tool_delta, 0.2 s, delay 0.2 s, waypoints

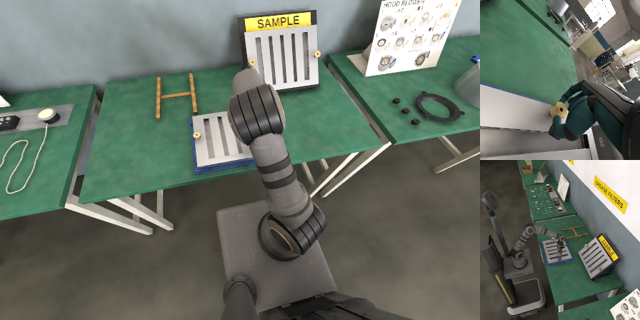R 131 561 489, 0 100 0, 95 0 -30, 12, tips 10 22 91, 15 56 92, 6 38 53. Base. Camera 603, 0 87 50, 100 0 0

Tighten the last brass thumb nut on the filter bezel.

R499500501500500501502t500499500i500502500m500500500 B500499500
